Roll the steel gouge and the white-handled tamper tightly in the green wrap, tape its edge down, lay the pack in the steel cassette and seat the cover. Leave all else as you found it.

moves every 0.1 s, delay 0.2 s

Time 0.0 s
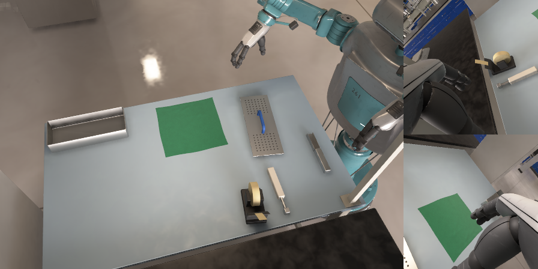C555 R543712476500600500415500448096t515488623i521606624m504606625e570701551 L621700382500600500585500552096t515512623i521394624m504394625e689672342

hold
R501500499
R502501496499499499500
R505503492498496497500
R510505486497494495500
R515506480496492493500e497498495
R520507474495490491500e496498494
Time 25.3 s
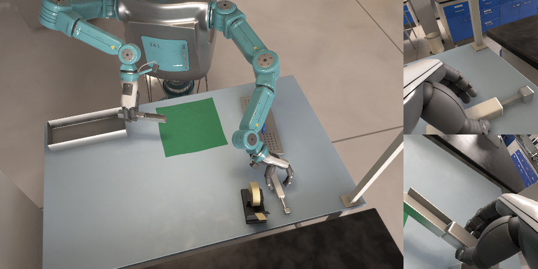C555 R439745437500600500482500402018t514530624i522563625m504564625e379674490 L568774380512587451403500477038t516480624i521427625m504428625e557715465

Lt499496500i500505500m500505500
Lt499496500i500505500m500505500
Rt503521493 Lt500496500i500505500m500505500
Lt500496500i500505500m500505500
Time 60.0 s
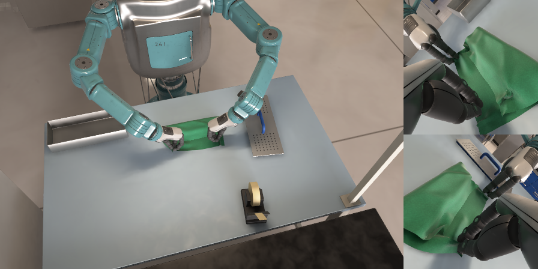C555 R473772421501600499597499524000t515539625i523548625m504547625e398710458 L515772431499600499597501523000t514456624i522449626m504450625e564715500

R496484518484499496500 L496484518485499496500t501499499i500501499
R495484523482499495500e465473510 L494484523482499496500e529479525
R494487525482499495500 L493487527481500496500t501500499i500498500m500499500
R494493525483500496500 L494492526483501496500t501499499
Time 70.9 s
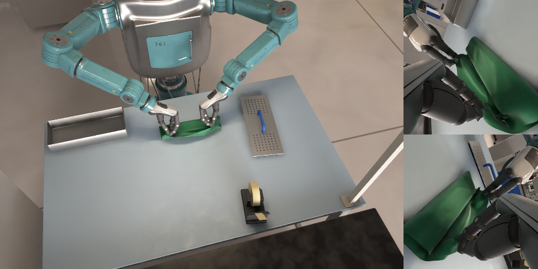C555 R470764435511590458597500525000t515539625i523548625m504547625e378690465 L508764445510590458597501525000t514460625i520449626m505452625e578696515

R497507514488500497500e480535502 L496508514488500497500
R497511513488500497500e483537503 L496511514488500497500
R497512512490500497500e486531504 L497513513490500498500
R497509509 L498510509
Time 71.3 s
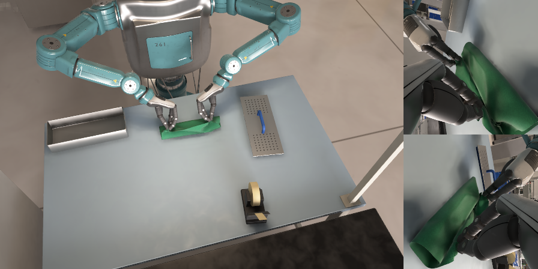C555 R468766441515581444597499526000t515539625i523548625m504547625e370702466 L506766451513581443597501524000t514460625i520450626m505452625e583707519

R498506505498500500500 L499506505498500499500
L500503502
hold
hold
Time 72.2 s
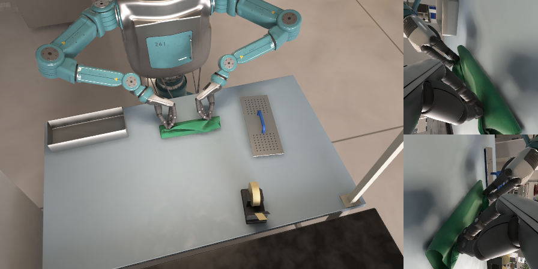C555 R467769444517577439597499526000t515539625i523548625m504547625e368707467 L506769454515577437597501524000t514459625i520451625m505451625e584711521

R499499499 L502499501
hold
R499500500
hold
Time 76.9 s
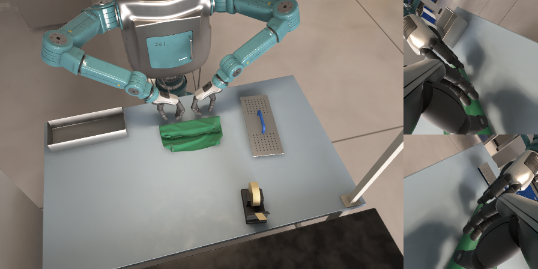C555 R469765454506598483597499524028t515525624i521569626m504569625e377689466 L503766462503598482597502525028t515475625i521432625m504431625e580695517

R490481495 L511479500
R495491497 L506489500
hold
hold
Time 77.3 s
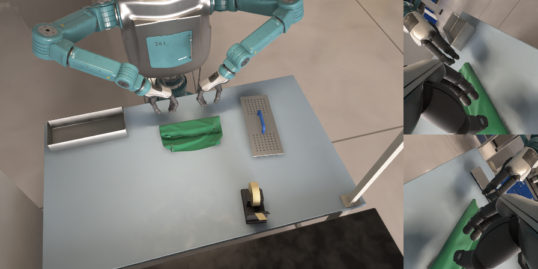C555 R463755452506598483597498525028t515525624i521569626m504569625e372687469 L509755463503598482597502525028t515475625i521432625m504431625e583692522

R500499500
hold
R501500497 L500501497501500500500
R503502489502499501500 L500502488502500501500
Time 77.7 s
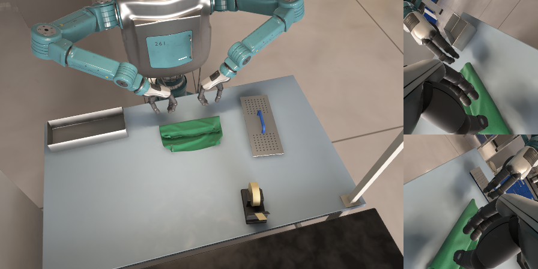C555 R463755451506598483597499525028t515525624i521569626m504569625e372687469 L509755463503598483597501525028t515475625i521432625m504431625e583692522

R506504478505498502500 L500504477505500501500
R509506465507497502500 L499505464507500501500
R511507458508496502500 L499507455508500502500
R511508456509496503500 L499508452509500502500e470516465
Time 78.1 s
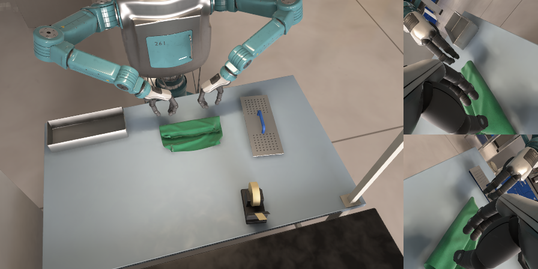C555 R465756445504599488596499526028t515525624i521569626m504569625e377692465 L509756457502599488597501525028t515475625i521432625m504431625e579695515

R511511459508497502500e541520485 L501511454508500502500e467516467
R509516465505499501500 L503516458504500501500
R507521472 L505521465
R504525481 L505525475
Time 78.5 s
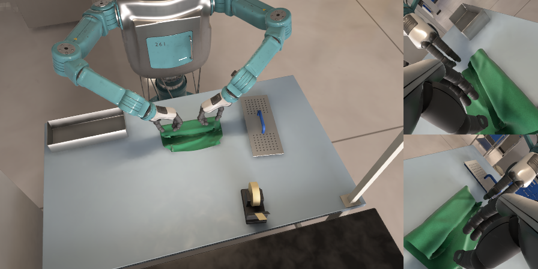C555 R470760428501600500595499531028t515525624i521569626m504569625e393701459 L509760438499600500597501525028t515475625i521432625m504431625e566703501

R502525487499500501500 L505525484
R501523494 L503524492
R501521498 L501521497
R500517500 L500517500500500500500
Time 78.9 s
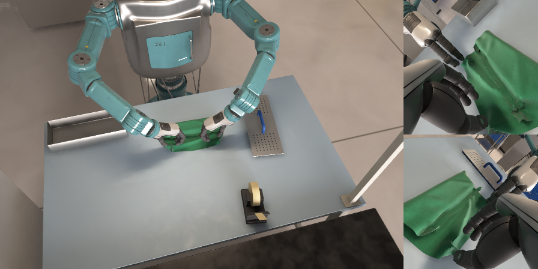C555 R471770421501600501595499532028t515525624i521569626m504569625e399709458 L511770429499600500597501525028t515475625i521432625m504431625e559711497

R500512500 L500512500
R500508500 L500508500
R500504500 L500504500e499498499
R500502500e501498500
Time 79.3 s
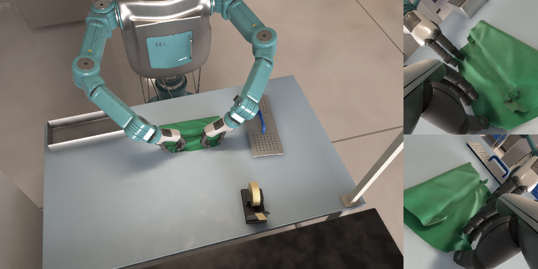C555 R471776421500600500595499531028t515525624i521569626m504569625e400712458 L511776428499600500597501525028t515475625i521432625m504431625e558714496

Re500497500 L500502500
hold
hold
Rt500501500i500498500m500499500 Lt500498500i500501500m500501500
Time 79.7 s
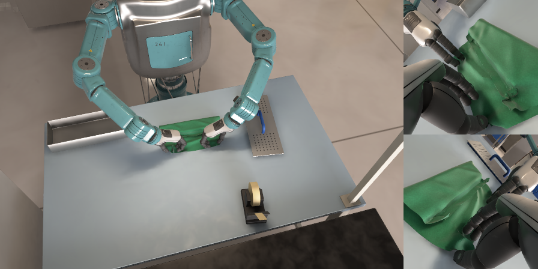C555 R471777421501600500595499531028t515525624i521568625m504569625e400712458 L511777428499600500597501525028t515475625i521432625m504431625e558713496

Rt500505500i500495500m500495500 Lt500494500i500505500m500504500
L499502500
Ri500494500m500495500 Lt500494500i500505500m500505500
R501502500t500504500i500494500m500495500 L498501500t500495500i500505500m500505500
Ri500494500m500495500 L498501499t500495500i500505500
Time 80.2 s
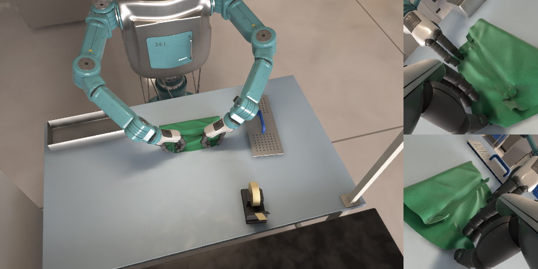C555 R471777421501600500595499531020t515529624i521564626m504564625e400712458 L511777428499600500597501525020t515471625i521436625m504435625e558713496

R501501500500500500500t500504500i500494500m500495500 L498501499t500495500i500505500m500505500
Rt500504500i500494500m500495500 L498501500t500495500i500506500m500505500
R501502500t500504500i500494500m500495500 L498501500t500494500i500506500m500505500
Rt500504500i500493499m500495500 L498501499t500494500i500506500m500505500
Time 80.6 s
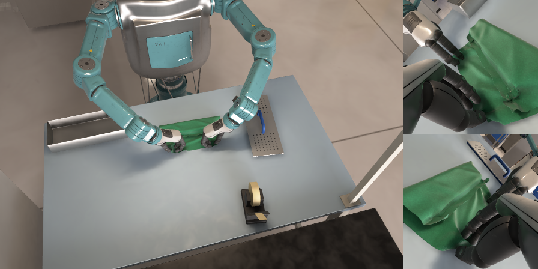C555 R472777421501600500595499531010t515533624i521558626m504559625e400712458 L510777428499600500597501525010t515466625i521442626m504440625e558713496

Rt500504500i500493499m500495500 L498501499t500494499i500506499m500505500
R500502500t500504500i500493499m500494500 Lt500493500i500506499m500505500
Rt499504500m500495500 L499501500t500493500i500506499m500505500
Rt500505500m500495500 Lm500505500
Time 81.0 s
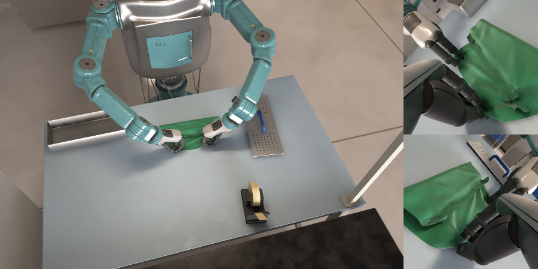C555 R472777421501600500595499531000t516537624i522552626m504553625e401712458 L510777428499600500597501525000t515460625i522448626m504446625e557713496

Rt500503499m500499499 Lt500493499m500505500
Rt500509497i499493497m500497498 Lt501491497i499505498m500504499
Rt501514495i498490496m500496498 Lt502485495i498507497m501505497
Rt501517494i498488495m501495498 Lt502480493i498510496m501506496
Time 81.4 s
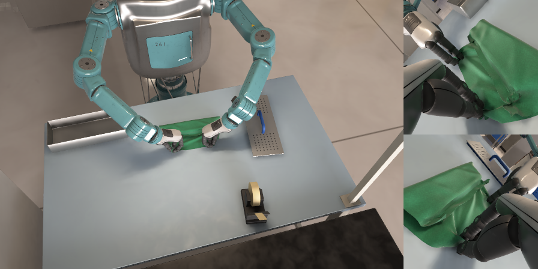C555 R472777421501600500595499531000t515537625i522550626m504548625e401712458 L509776428499600500597501525000t514459626i522452625m504450626e557713496

hold
Lm500506497
hold
R499500500 L500499500t504482494
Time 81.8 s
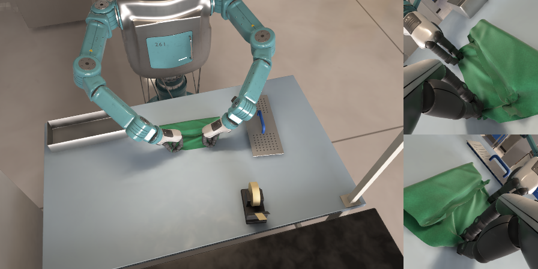C555 R472777421501600500595499531000t515537625i523548625m505547625e401712458 L509777428499600500597501525000t512457625i522453624m504451626e557713496

R500498500 L500497500
R500494500 L500493501
R500491500 L499491503
R500491500 L498491505
R500494500 L498493505
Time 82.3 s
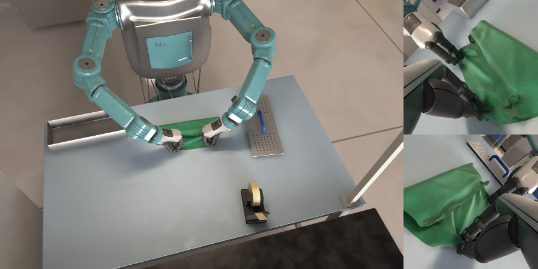C555 R472775421501600500595499531000t515537625i523548625m505547625e400711458 L509775428499600500597501525000t513456625i522453625m504451625e558712496

R500496500 L499496503i498509496
Lt502497499i500499500m501498500
Lt502500499i500497501
hold
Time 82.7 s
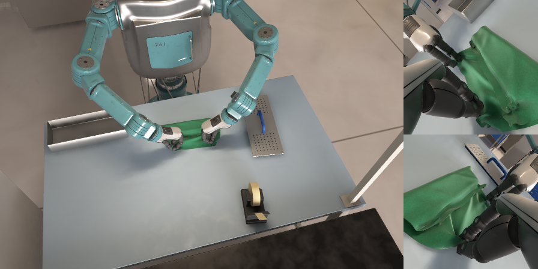C555 R472773422501600500595499531000t515537625i523548625m505547625e400710458 L509772430499600500597501525000t513456625i521452625m503451625e560710497

Lt502498498i499501499m500501499
Lt502498499i499502499
Lt502497499
Lt502495499i500503499
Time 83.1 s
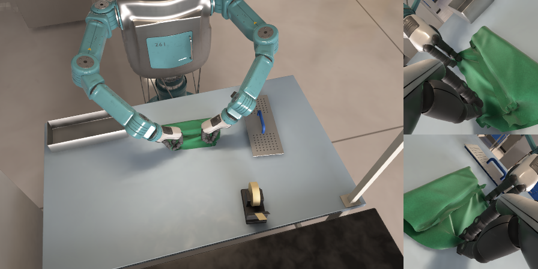C555 R472773421501600500595499531000t515537625i523548625m505547625e400710458 L509772430499600500597501525000t514458624i521449626m504450625e560711497

hold
Lt501496499i500502499
Lt501497499
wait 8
Li500501500
hold
Lt501498498
hold
hold
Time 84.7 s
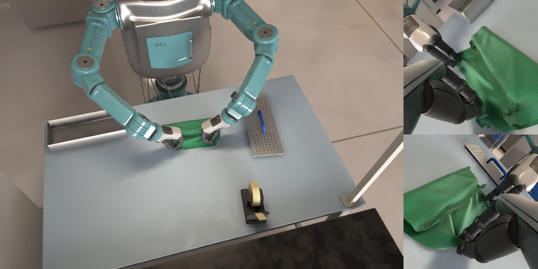C555 R472773421501600500595499531000t515537625i523548625m505547625e400710458 L509772430499600500597501525000t514457624i522449626m504450625e560711497

Lt501497499i500502499
hold
hold
hold
Lm500501500
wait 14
Li500501500
hold
hold
hold
hold
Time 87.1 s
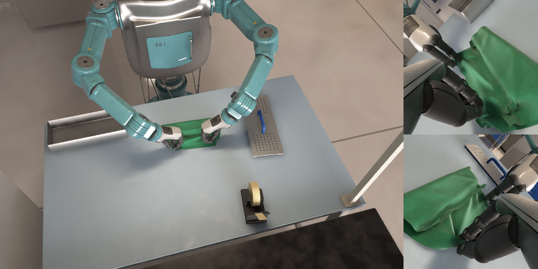C555 R472773421501600500595499531000t515537625i523548625m505547625e400710458 L509772430499600500597501525000t514458624i522449625m504450625e560711497

hold
hold
Li499502499
hold
hold
hold
hold
hold
hold
hold
hold
hold
hold
hold
Lt500497499
Li500501500
hold
hold
Li500502499
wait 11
L500499500t501499500i499500500m500499500
L500498500t500507501i500493501m500492501
L500497500t500516501i500484501m500488501
L500497500t500518500i501482501m500485500
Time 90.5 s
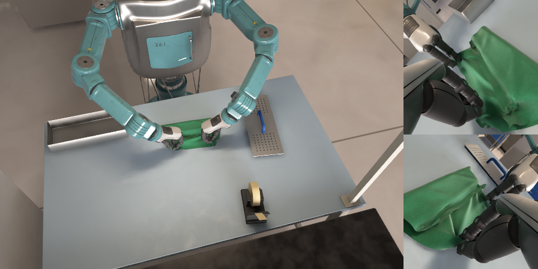C555 R472773421501600500595499531000t515537625i523548625m505547625e400710458 L509772430499600500597501525000t514458624i522448626m504449625e560710497

Li500487500m500488500
L501498500t501506499i499495499
L502499499t501502500m500496500
L503500498500500499500
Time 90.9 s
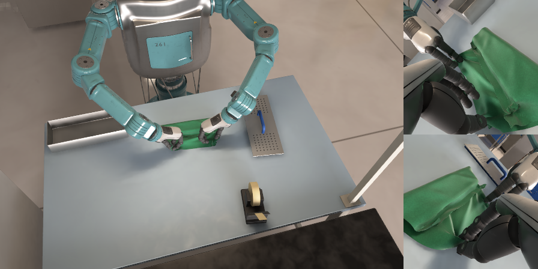C555 R472773421501600500595499531000t515537625i523548625m505547625e400710458 L509771430499600500597501525028t514475624i522431626m504433626e560710497

L503502498t501499501
L503503498
L502506499t500499500
L501509499
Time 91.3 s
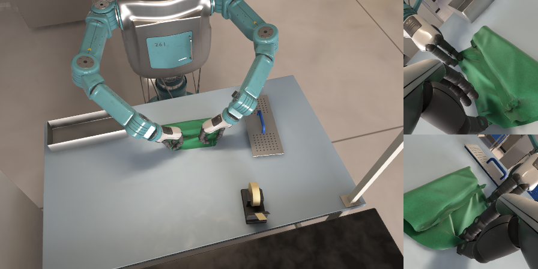C555 R472773421501600500595499531000t515537625i523548625m505547625e400710458 L510772429500600500597500525028t515475624i521431625m504432626e559710497

L501511500
L500511500
L500509500
R500500500 L500506500
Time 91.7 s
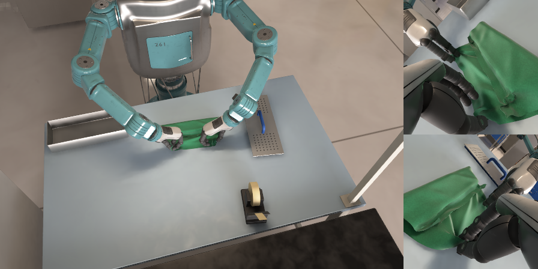C555 R472773421501600500595499531000t515537625i523548625m505547625e400710458 L511776429500600500597500525028t515475624i521431625m504432626e559713497

hold
hold
hold
hold
Li499500500
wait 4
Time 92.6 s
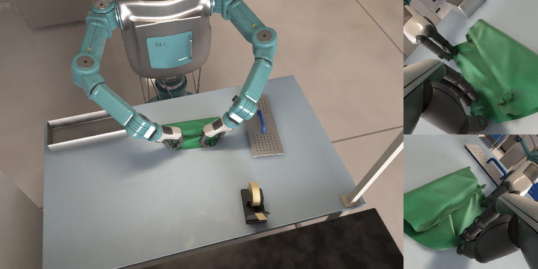C555 R472773422501600500595499531000t515537625i523548625m505547625e400710458 L510777429499600500597501525028t515475624i521432625m504432625e559714497

Lt500498500i500503500m500503500
Lt500496500i501505500m500505500
L500502499m500505500
Lt500496500i500505500m500505500
L500501500t500496500i500505500m500505500
Lt500496500i500505500m500505500
Lt500496500i500505500m500505500
